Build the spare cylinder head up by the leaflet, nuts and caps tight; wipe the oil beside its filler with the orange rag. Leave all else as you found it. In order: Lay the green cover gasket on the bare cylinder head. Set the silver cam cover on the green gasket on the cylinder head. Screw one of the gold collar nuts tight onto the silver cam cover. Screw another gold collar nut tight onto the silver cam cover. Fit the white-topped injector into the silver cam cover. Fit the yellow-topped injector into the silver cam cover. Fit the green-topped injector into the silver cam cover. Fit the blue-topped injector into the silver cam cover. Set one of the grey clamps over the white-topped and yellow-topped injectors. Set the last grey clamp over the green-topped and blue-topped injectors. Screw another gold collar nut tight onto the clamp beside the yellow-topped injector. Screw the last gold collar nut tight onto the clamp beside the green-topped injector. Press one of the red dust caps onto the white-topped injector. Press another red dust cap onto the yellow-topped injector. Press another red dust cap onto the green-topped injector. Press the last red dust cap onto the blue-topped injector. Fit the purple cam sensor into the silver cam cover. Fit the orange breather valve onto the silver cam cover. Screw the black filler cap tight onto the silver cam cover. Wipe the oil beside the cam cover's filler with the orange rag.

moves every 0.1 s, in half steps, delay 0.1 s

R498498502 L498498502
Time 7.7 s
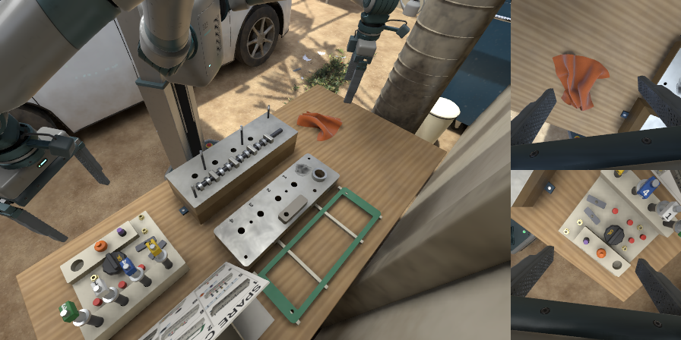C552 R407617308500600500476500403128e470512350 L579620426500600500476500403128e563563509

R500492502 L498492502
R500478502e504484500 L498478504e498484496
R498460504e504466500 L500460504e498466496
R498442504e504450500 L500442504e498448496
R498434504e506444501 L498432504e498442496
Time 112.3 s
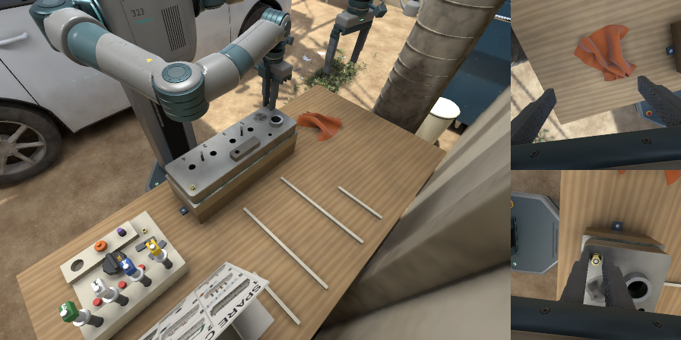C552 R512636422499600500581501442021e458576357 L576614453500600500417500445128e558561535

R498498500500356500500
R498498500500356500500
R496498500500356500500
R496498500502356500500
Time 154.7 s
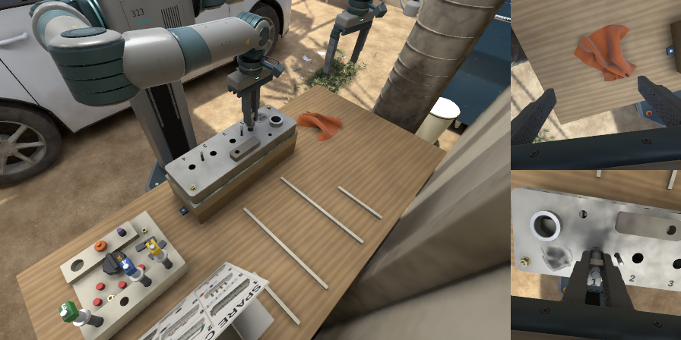C552 R496629394500600500428500431018e436551335 L576614453500600500417500445128e558560535

R496512500
R498512500
R498512500
R498508500
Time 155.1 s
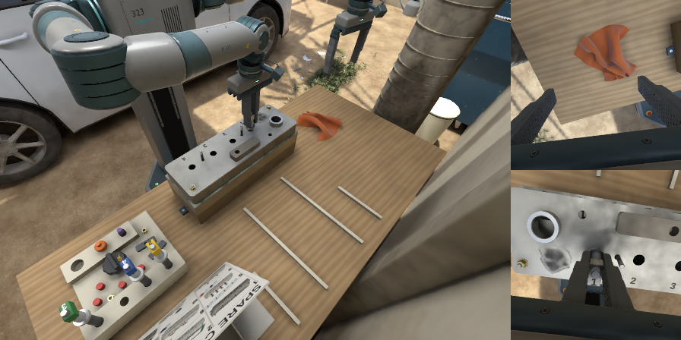C552 R496631394500600500428500431018e436552335 L576614453500600500417500445128e558560535

R496496500
hold
hold
hold
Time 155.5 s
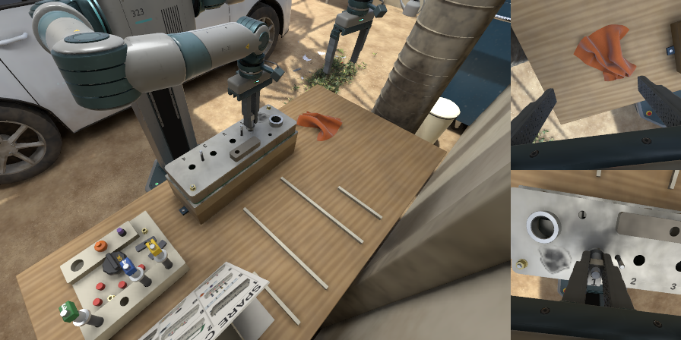C552 R496631394500600500428500431018e436552335 L576614453500600500417500445128e558560535

hold
hold
R498498502500500500514
hold
hold
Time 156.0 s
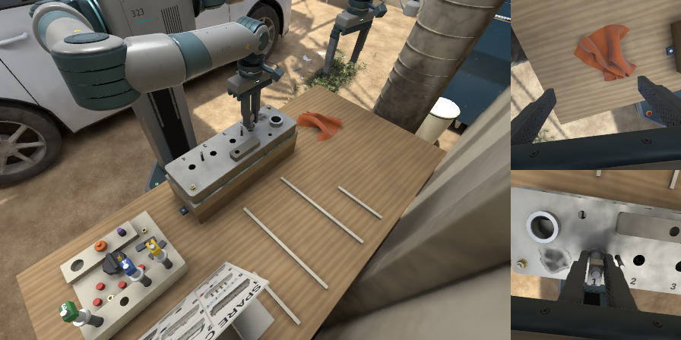C552 R496631394500600500428500431032e436552335 L576614453500600500417500445128e558560535

hold
R496494500
R496468500
R496438500
R498412500
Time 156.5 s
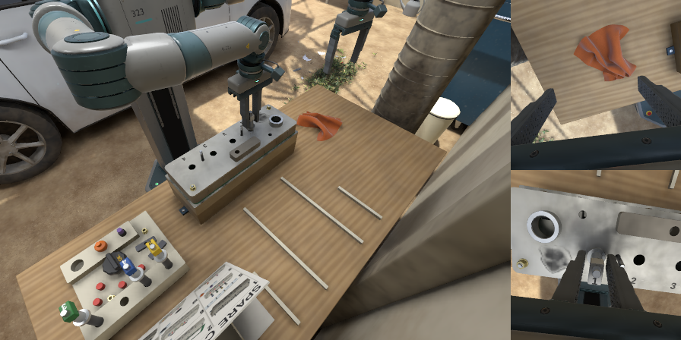C552 R496629394500600500428500431032e435550335 L576614453500600500417500445128e558560535

R496400500
R491402489
R481412470
R461442433
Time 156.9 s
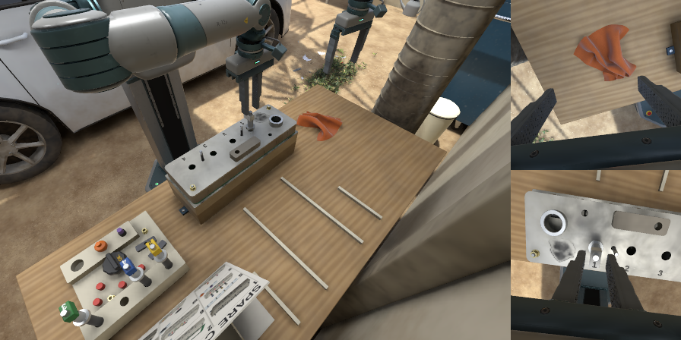C552 R495614393500600500428500431032e432542335 L576614453500600500417500445128e558560535

R444472397e410494445
R429498369e387510432
R422508356
R418514354
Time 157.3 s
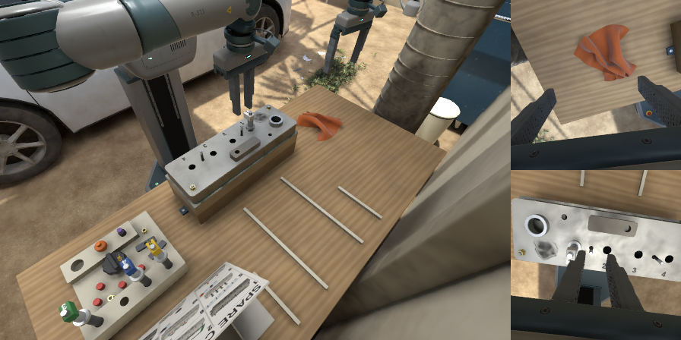C552 R487609377500600500428500431032e415542325 L576614453500600500417500445128e558560535

R420514354
R418516354
R418516354
R419516352e383526470
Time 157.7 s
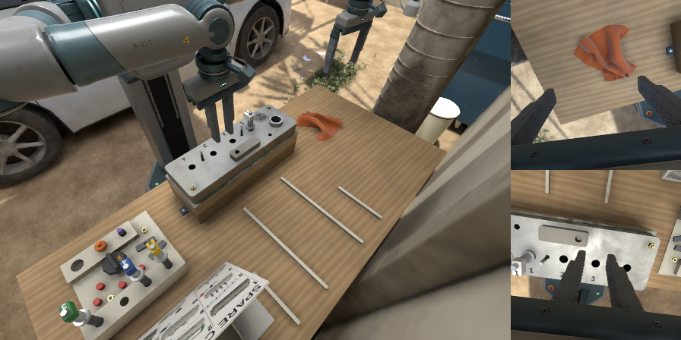C552 R475611353500600501428501431032e395547316 L576614453500600500417500445128e558560535

R419514352
R421514352
R421514352
R421516352
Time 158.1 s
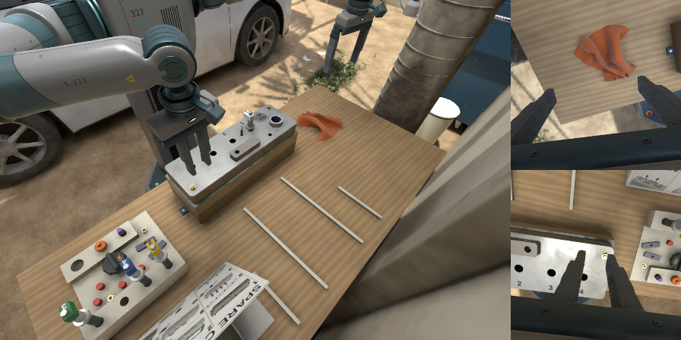C552 R463614328500600501428501431032e377552313 L576614453500600500417500445128e558560535

R421514352e422520497
R418516354498500500500e430516500
R422518360
R438540390
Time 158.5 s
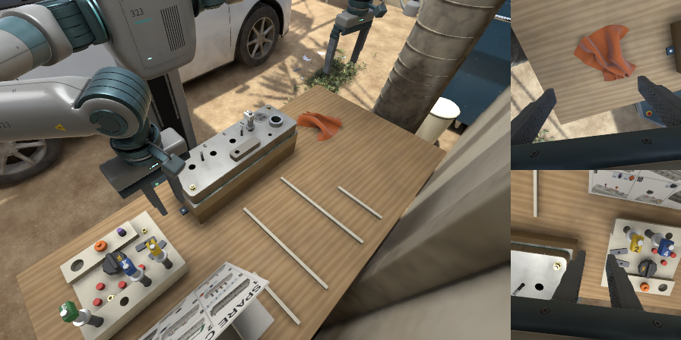C552 R450617304500600501428501431032e364555312 L576614453500600500417500445128e558560535

R458558425
R478554461
hold
R496510496
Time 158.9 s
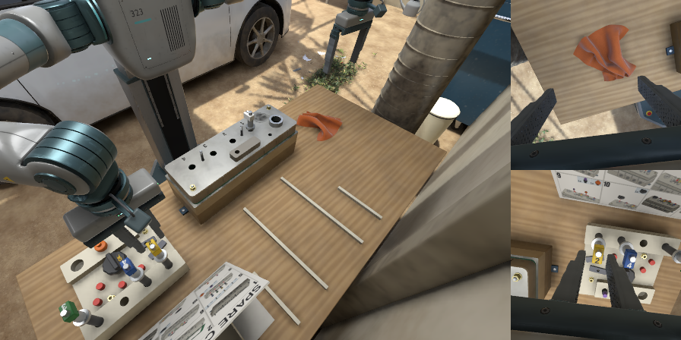C552 R444625291500600501428501431032e361559312 L576614453500600500417500445128e558560535

hold
hold
hold
hold
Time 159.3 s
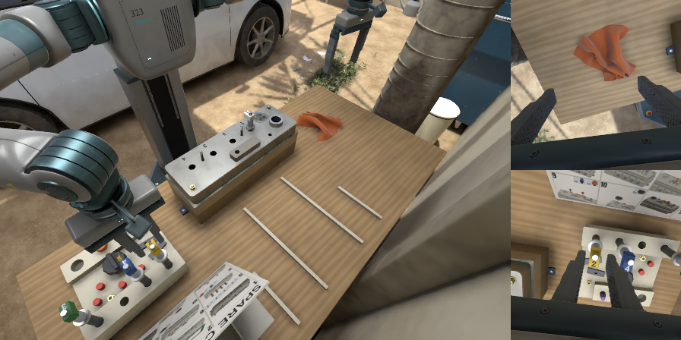C552 R443626291500600500428500431032e361559312 L576614453500600500417500445128e558560535

hold
R502498504
hold
hold
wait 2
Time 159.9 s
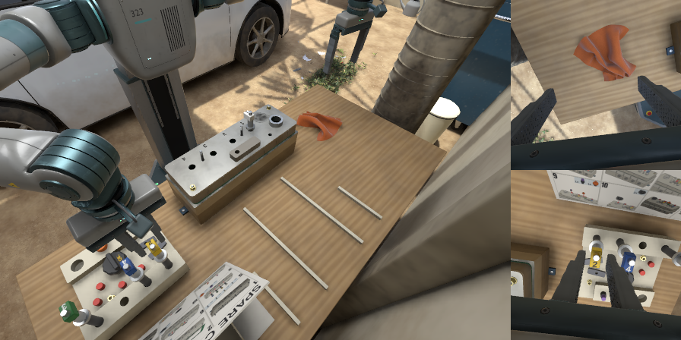C552 R444626291500600500428500431032e361559312 L576614453500600500417500445128e558560535

R496518502
R496538502498500500500
R494556501
R496560502
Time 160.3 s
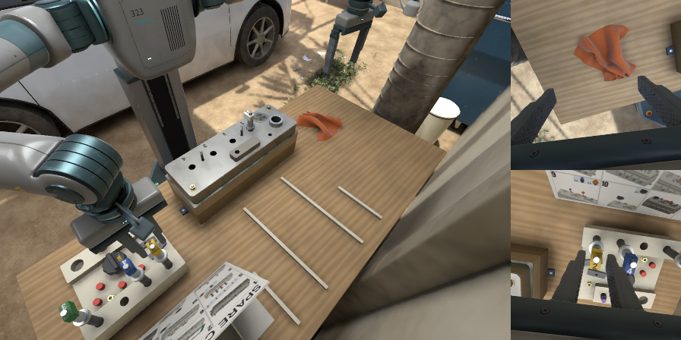C552 R444630291500600499428500431032e361562312 L576614453500600500417500445128e558560535

R496552502
R498540502e500514500
R498532502e506512499
R498526502e506510499
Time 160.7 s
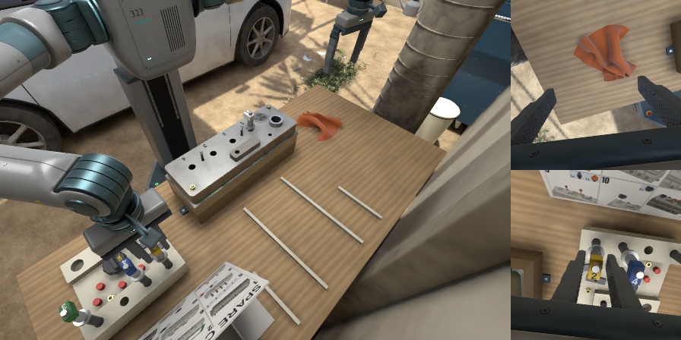C552 R443638291500600499428499431032e360565312 L576614453500600500417500445128e558560535

R498518502e502506500
hold
hold
R500496500500500498468
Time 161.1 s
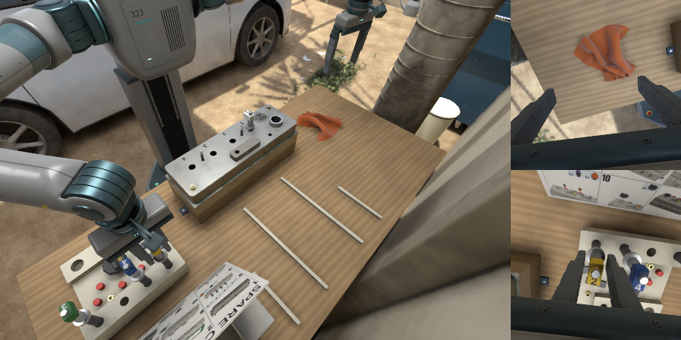C552 R443641292500600499428500431032e360565312 L576614453500600500417500445128e558561535

hold
hold
hold
hold
R498498502498500500500
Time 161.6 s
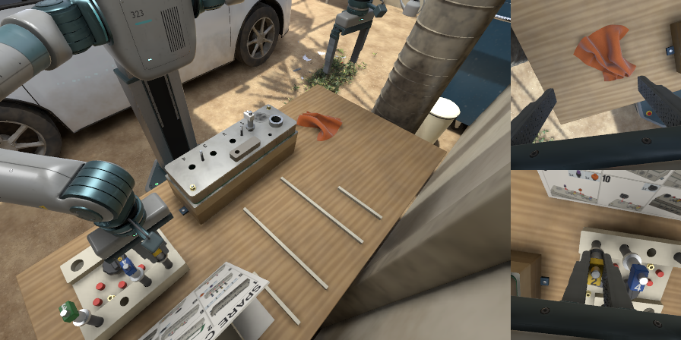C552 R443641291501600499428500431018e360565312 L576614453500600500417500445128e558561535

hold
hold
hold
hold
hold
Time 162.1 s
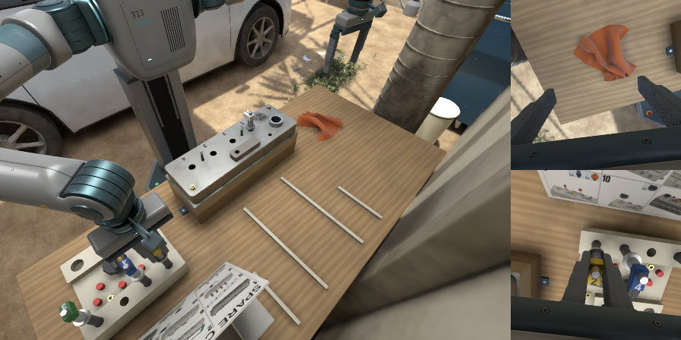C552 R443641291501600499428500431018e360565312 L576614453500600500417500445128e558561535

R498468500
R498438502
R500410502
R500398504
R500390504
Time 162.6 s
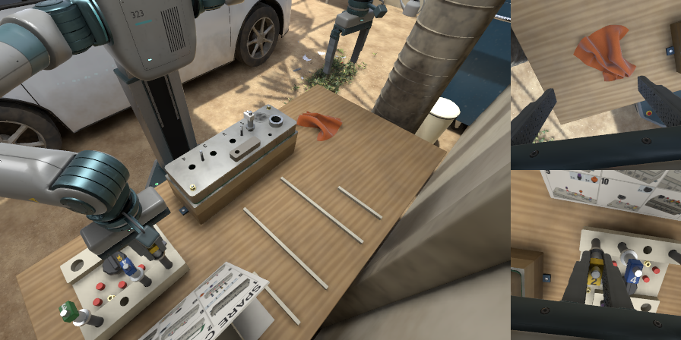C552 R443632291501600499428500431018e359561312 L576614453500600500417500445128e558561535

R498386504e512450503
R498380502e516446504
R498380504e513446506
R501384510e517450506
